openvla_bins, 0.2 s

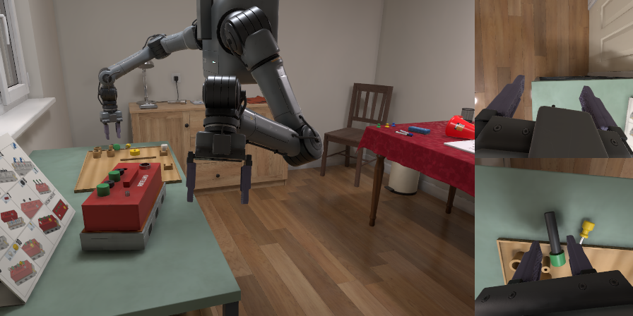R -608 -107 1759, -1 95 30, 85 -16 51, 42. L -38 75 694, -3 99 -15, -99 -5 -14, 94. Base. Camera 511, 1 -95 -31

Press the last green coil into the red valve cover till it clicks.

132 126 119 128 128 128 114 128 128 128 128 128 128 255 128 128 128
